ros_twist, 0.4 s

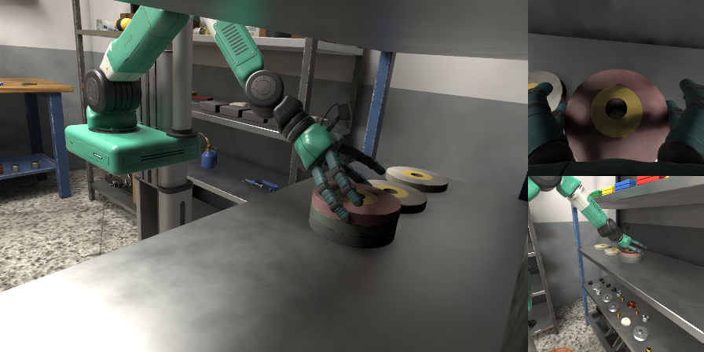R 4 743 68, -17 81 -56, 98 20 -1, 126, tips 18 -92 135, 18 92 135, -18 81 141, -18 -82 140. Camera 546 947 272, -74 -59 -32, -64 76 8

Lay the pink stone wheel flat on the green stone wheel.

twist: {linear: {x: 0.007, y: -0.041, z: 0.017}, angular: {x: 0.00, y: 0.00, z: 0.00}}
gripper: {position: 0.126}
thumb: {thumb_x: 0.000, thumb_y: -0.023, thumb_z: -0.020}
index: {index_x: 0.000, index_y: 0.027, index_z: -0.017}
middle: {middle_x: 0.000, middle_y: 0.064, middle_z: -0.027}
ring: {ring_x: 0.000, ring_y: -0.063, ring_z: -0.027}
